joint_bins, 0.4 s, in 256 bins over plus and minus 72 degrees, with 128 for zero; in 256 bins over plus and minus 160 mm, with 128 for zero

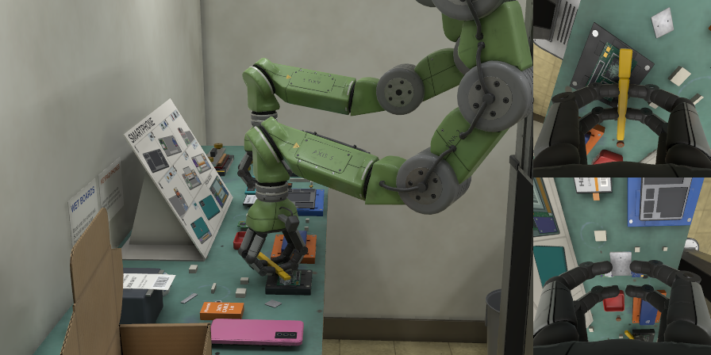R joints 15 -32 82 48 138 123 -57, 439 -292 85, -1 1 -100, -100 0 1, 21, tips 18 -19 131, 18 18 131, -18 12 128, -18 -12 128. L joints -28 -15 36 80 45 -127 -77, 397 31 17, 0 0 -100, 87 50 0, 5, tips 18 12 128, 18 -10 128, -18 -10 128, -18 11 129. Torso joints 763. Base. Camera 286 1303 564, 9 -96 -27, -100 -9 -2

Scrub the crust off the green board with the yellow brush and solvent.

128 129 128 128 128 128 128 13 128 128 128 128 128 128 128 128 128 128 128 128 125 135 127 121 127 130 130 0 128 128 128 128 128 128 128 128 128 128 127 127 128 128 128 128
